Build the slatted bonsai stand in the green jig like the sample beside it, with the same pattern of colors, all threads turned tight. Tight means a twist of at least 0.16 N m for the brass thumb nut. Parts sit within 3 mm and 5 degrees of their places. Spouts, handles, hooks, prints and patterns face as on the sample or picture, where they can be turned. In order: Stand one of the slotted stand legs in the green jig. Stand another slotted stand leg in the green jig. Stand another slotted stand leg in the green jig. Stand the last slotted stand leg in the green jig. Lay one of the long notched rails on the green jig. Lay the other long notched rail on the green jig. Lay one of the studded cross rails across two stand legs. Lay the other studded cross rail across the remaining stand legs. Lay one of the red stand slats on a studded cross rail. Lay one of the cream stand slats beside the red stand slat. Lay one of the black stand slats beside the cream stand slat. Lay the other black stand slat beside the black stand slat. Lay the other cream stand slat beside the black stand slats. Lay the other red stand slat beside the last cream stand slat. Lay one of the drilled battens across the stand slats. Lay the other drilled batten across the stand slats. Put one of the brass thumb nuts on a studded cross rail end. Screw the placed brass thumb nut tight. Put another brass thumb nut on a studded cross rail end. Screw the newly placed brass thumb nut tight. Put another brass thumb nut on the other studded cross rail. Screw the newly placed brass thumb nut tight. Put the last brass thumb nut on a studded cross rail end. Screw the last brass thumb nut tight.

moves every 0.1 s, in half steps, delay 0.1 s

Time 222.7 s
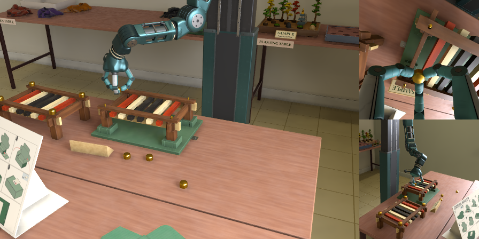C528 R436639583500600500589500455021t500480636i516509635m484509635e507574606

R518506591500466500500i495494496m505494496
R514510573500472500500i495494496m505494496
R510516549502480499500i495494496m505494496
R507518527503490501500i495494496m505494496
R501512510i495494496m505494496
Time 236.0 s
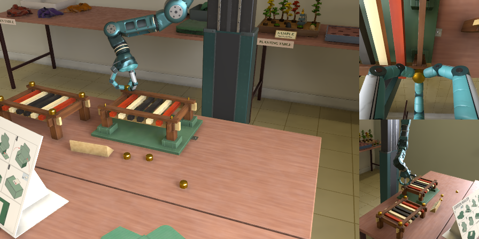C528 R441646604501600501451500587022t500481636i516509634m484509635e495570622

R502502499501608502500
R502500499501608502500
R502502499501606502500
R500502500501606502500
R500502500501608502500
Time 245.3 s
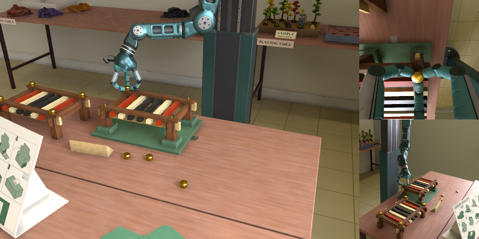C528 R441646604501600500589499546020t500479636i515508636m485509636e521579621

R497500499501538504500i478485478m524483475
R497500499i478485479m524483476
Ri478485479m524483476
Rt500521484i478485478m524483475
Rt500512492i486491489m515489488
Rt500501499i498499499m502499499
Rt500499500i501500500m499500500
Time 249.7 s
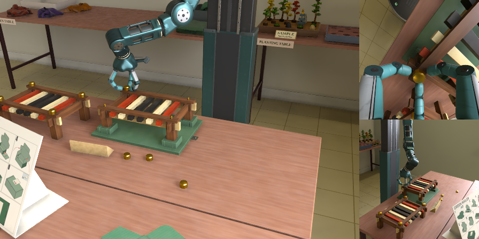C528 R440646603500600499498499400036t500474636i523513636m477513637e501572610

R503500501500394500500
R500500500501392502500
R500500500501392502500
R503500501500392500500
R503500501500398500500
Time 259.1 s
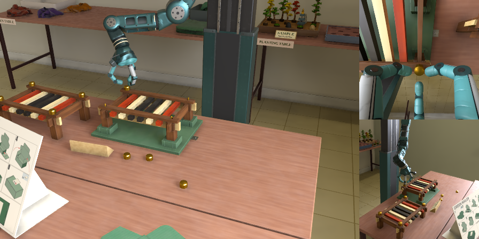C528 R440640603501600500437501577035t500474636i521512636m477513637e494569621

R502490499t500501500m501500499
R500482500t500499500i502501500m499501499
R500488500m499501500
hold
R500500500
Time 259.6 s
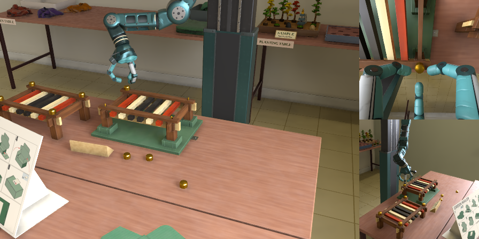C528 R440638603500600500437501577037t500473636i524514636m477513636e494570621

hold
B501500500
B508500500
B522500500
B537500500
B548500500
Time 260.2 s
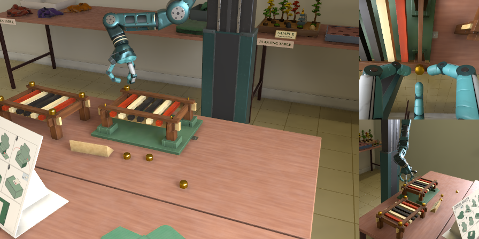C528 R439637599500600499437501577038t500473636i524514636m476514637e491570613

B555500500
B557500500
B553500500
B545500500
B532500500
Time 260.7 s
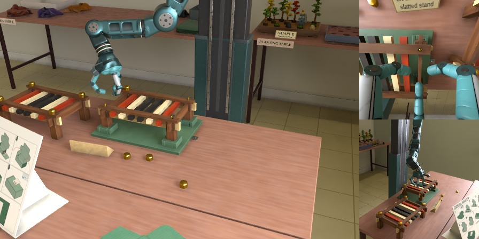C528 R428638572501600500437500577038t500473636i524514636m476514637e482570591

B518500500
hold
hold
hold
hold
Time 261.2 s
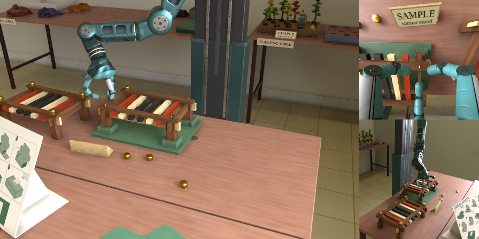C528 R425638564501600500437500577038t500473636i524514636m476514637e479569582

hold
hold
R502500493498486507500
R508500491497468518500
R513500489497456530500
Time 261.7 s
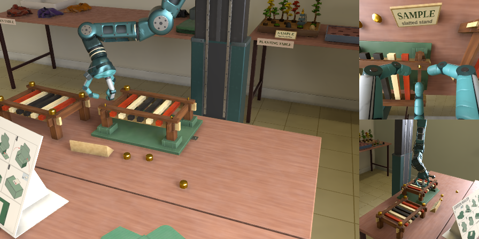C528 R425638563497600499431499572038t500473636i524514636m476514637e482571581

R516500484498448539500
R516500480502442544500
R516502478504440545500
R515502476511436534500
R513500477520434521500
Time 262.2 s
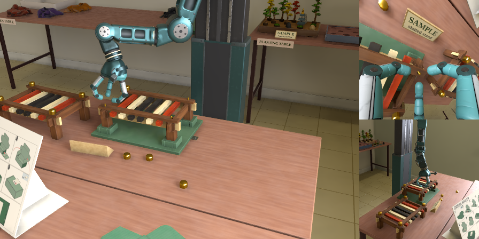C528 R429638559464593489410468529038t500473636i524514636m476514637e500578580

R511500475525432513500
R511500475527430510500
R512500473526430508500
R515500474526430508500
R515500474528430509500
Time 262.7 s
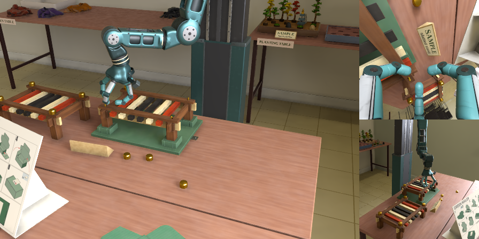C528 R432638552461591485418458461038t500473636i524514636m476514637e502578577

R515500474528430508500
R513500475527430506500
R513500475526430502500
R512500473528432495500
R510500473528432490500
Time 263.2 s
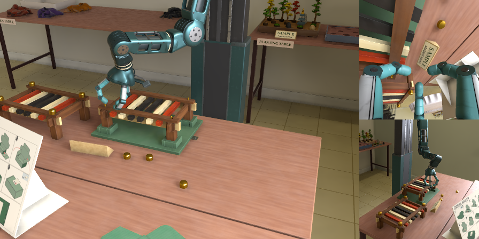C528 R435638545466593484459470414038t500473636i524514636m476514637e504578574

R510498473527432485500
R511500475527432480500
R509500476526432477500
R509500476521432476500
R511498475517430482500
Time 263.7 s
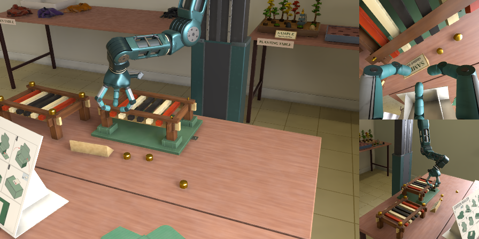C528 R439638538491599495525497403038t500473636i524514636m476514637e499575565

R513500475511428488500
R515500476504426494500
R515500476501424497500
R515500476500424500500
R513500475500426500500
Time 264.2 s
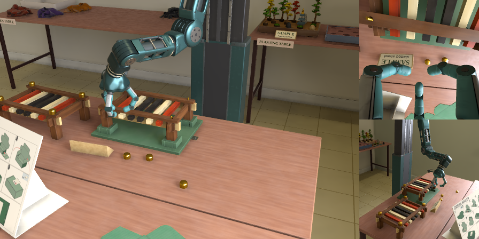C528 R442638532500600501577500436038t500473636i524514636m476514637e503577566

R513502475497426499500
R513508475497424499500
R515516476498424501500
R515526476500426500500
R513548477500426500500
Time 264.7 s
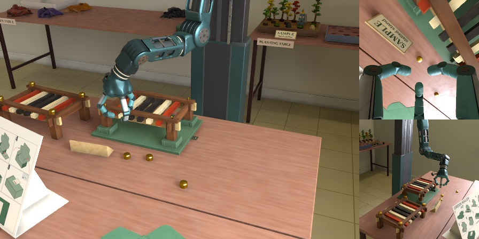C528 R446639525500600500600500502038t500473636i524514636m476514637e510579572

R511570477498432501500
R508580485498452501500
R504582492498472501500
R501568497498488501500
R502546499500496500500
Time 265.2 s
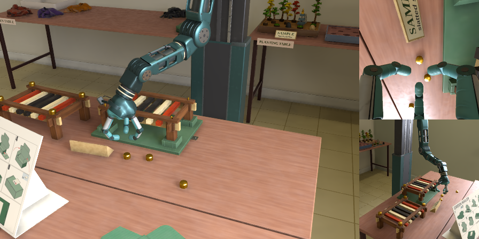C528 R449657520500600501586500552038t500473636i524514636m476514637e509579572

R502522499
R501508502
hold
hold
R500516500
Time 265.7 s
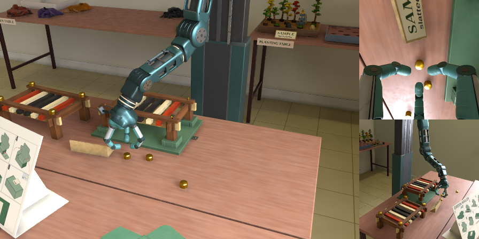C528 R449664520500600501585500553038t500473636i524514636m476514637e507578571

R501536502
R499544503
R498544501498500501500
R500536500
R500526500
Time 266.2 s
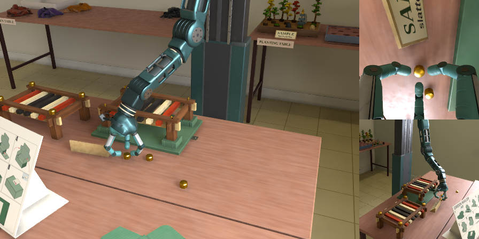C528 R449674520500600500585500553038t500473636i524514636m476514637e502576566

R500512500
hold
hold
Rt500505501i495497500m505497500
Ri491495500m509495500
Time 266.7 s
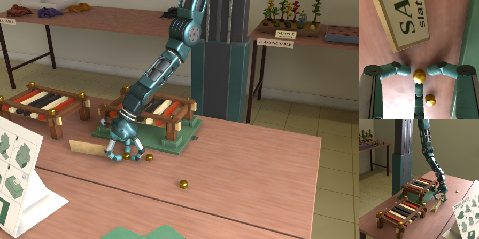C528 R449676520500600500585500553038t500473636i524514636m476514637e500576565

Rt500505500i496497500m505497500
Rt500503500i495497500m505497500
Rt500503500
Rt500501500
Rt500500498i497498497m503498497
Rt500502497i494497495m506497495
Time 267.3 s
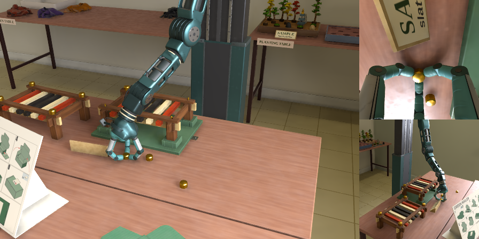C528 R449676520500600500585500553023t500479637i517510637m484509637e500576565

Rt500505496i492496494m508495494
Ri493496496m507496496
Rt500504498
hold
Rm506496496
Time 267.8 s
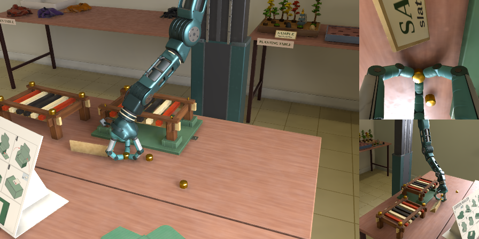C528 R449676520500600500585500553021t500479635i516509636m485509636e500576565

hold
hold
R500474500
R498444501500502500500
R497414509500504500500
R492396520500508500500
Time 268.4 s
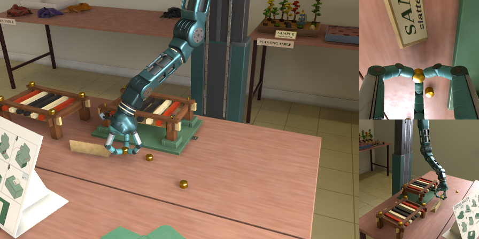C528 R448665521500600500586500552021t500479635i516509636m485509636e507578571

R481392538500518500500
R467400558502530499500
R455426578501540497500
R443454595499548498500
R441478606502552499500
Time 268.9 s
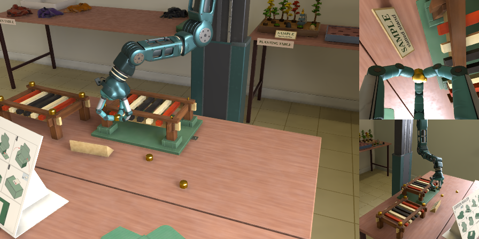C528 R439642538500600499597500525021t500479635i516509636m485509636e511580578

R441492608503554501500
R448500596503548501500i494495495m506496496
R453500579503540501500
R465502558503530501500i494495495m506496496
R477506539501520502500i494495495m506495496
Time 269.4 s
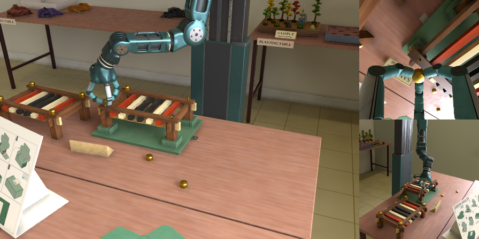C528 R426642562500600500599500484021t500479635i516509636m485509636e506579579

R488504521500510500500i494495495m506495496
Ri494495495m506495496
Ri494495495m506495496
R501500497503500501500i494495495m505495496
Ri494495495m505495496
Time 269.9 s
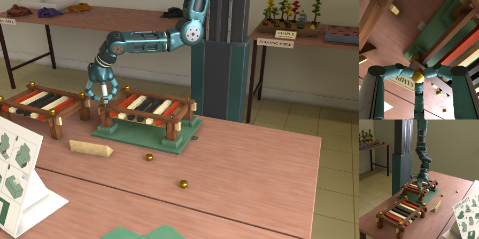C528 R424642564500600500598500480021t500479635i516509636m485509636e505579579

R500500500i494495495m505495496
Ri494495495m505495496
R503502501i494494495m505495496
R505504503i494494495m505495496
R505506503i494494495m505495496
R503506501i494494495m505495496
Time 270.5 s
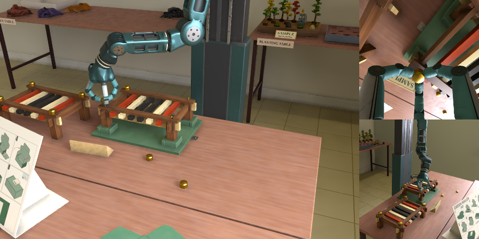C528 R425643565500600500598500480021t500479635i516509636m485509636e505579580

R500506500i494494495m505495496
R500506500i494494495m505495496
R500508500i494494495m505495496
R500508500i494494495m505495496
R500506500i494494495m505495496
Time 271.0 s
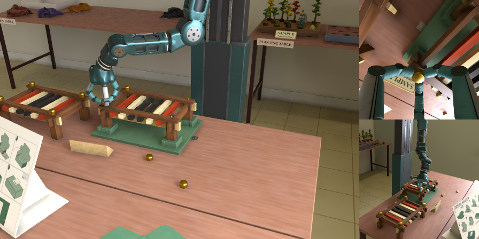C528 R425645565500600500598500480021t500479635i516509635m485509635e505579580

R500506500498500501500i494494495m505495496
Ri494494495m505495496
Ri494494495m505495496
Ri494494496m505495496
Ri494494496m505495496
R500500500500504500500i495494496m505495496
R500502500500538500500i495494496m505495497
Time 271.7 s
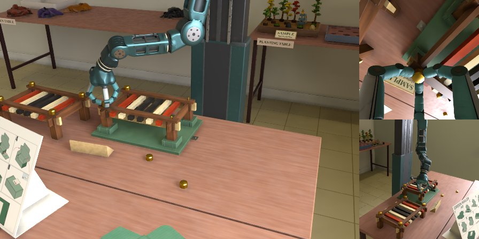C528 R425646564500600500598500480021t500479635i516509635m485509635e505579580

R500502500499576498500i495494495m505495496
R500500500499598498500i495494496m505495496
R500500500502608499500i495494496m505495496
R500500500502610499500i495494496m505494496
R501500502500610500500i495494496m505494496
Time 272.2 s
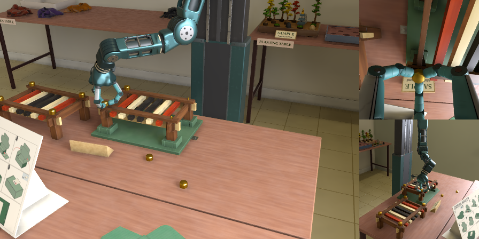C528 R425646564500600500555500416021t500479635i516509635m485509635e493575573

R501500502500610500500i495494496m505494496
R503500501500610500500i495494496m505494496
R503500501499610498500i495494496m505494496
R501500502499610498500i495494496m505494496
R503500501499608498500i495494496m505494496
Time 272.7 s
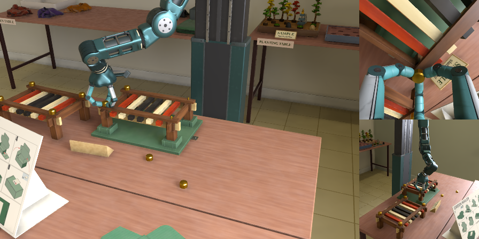C528 R425646564499600499456499410021t500479635i516509635m485509635e474565569

R503500501499608498500i495494496m505494496
R503500501499610498500i495494496m505494496
R503500501500610500500i495494496m505494496
R503500501500610500500i495494496m505494496
R503500501500610500500i495494496m505494496
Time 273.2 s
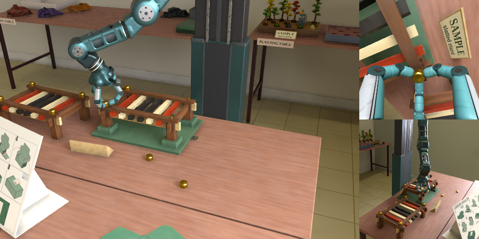C528 R425646565500600500400500491021t500479635i516509635m485509635e466560575

R502500499500610500500i495494496m505494496
R502500499498608501500i495494496m505494496
R502502499499608503500t500504498i495494496m505494496
R502502499501610502500i495494496m505494496
R502500499501612502500i495494496m505494496
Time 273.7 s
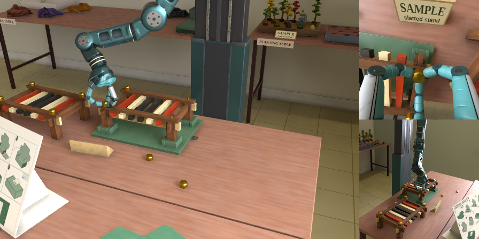C528 R425646565501600500432500574021t500479635i516509635m485509635e475567582

R499500498501610502500i495494496m505494496
R499500498501610502500i495494496m505494496
R500500500501612504500i495494496m505494496
R500500500501610504500i495494496m505494496
R500500500501610504500i495494496m505494496
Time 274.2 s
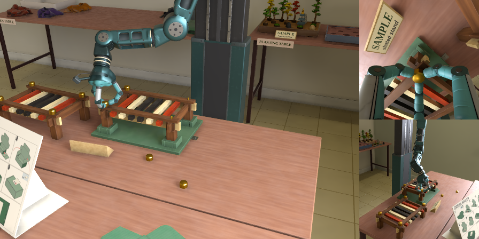C528 R425646565502600500539499592021t500480635i516509635m485509635e498577583

R500500500501604504500i495493496m504494496
R500500500501594504500i495494496m504494496
R498500501501578504500i495493496m504494497
R498498501501544504500i495493496m504494497
Ri495494496m504494497
